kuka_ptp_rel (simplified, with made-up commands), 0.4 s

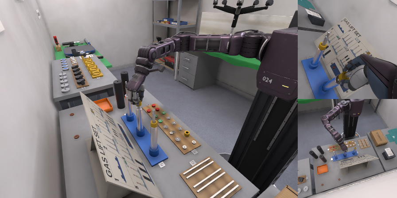R joints 85 59 -85 85 90 -53 0, 580 -264 201, -1 4 -100, 90 44 1, 18, tips 12 22 105, 20 52 106, 5 53 105, -9 36 47, -18 35 43. Torso joints 648. Base. Camera 775 243 561, -37 -76 -54, -89 45 -2

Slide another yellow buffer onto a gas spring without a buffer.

PTP_REL {A1 -1.50, A2 -0.10, A3 -0.19, A4 -0.02, A5 -0.69, A6 1.54, A7 0.06}
GRIP(19.7)
SET_thumb({thumb_x -2.0, thumb_y -15.6, thumb_z 3.5})
SET_index({index_x 1.6, index_y 10.5, index_z 2.5})
SET_middle({middle_x 0.1, middle_y 6.7, middle_z 1.9})
